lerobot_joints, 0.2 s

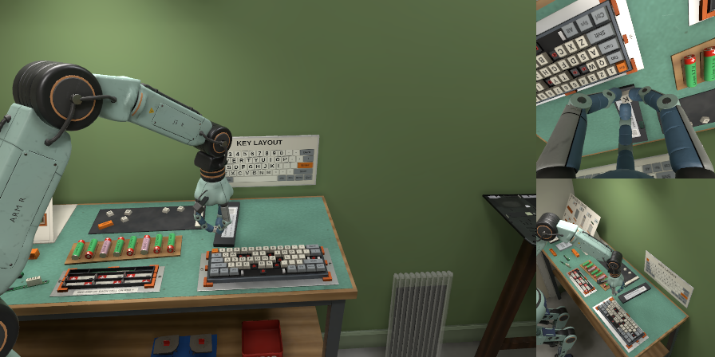R joints 31 24 93 7 54 -87, 431 -261 88, 0 1 -100, 62 79 1, 14, tips 0 -15 147, 12 7 146, -14 8 146. Torso joints 180. Base. Camera -372 -505 716, 86 11 -50, 14 -99 1
{"j1.pos": 31.0, "j2.pos": 24.4, "j3.pos": 92.9, "j4.pos": 7.5, "j5.pos": 54.3, "j6.pos": -86.8, "grip.pos": 10, "thumb_x.pos": 0.0, "thumb_y.pos": -14.8, "thumb_z.pos": 146.6, "index_x.pos": 11.9, "index_y.pos": 6.7, "index_z.pos": 146.3, "middle_x.pos": -14.0, "middle_y.pos": 7.8, "middle_z.pos": 146.2, "t1.pos": 179.5, "forward.pos": 0.0, "left.pos": 0.0, "turn_left.pos": 0.0}

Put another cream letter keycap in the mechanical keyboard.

{"j1.pos": 37.0, "j2.pos": 28.1, "j3.pos": 87.6, "j4.pos": 7.7, "j5.pos": 56.5, "j6.pos": -93.3, "grip.pos": 0, "thumb_x.pos": 0.0, "thumb_y.pos": -11.8, "thumb_z.pos": 145.2, "index_x.pos": 8.4, "index_y.pos": 4.6, "index_z.pos": 144.5, "middle_x.pos": -10.3, "middle_y.pos": 5.4, "middle_z.pos": 144.3, "t1.pos": 179.5, "forward.pos": 0.0, "left.pos": 0.0, "turn_left.pos": 0.0}
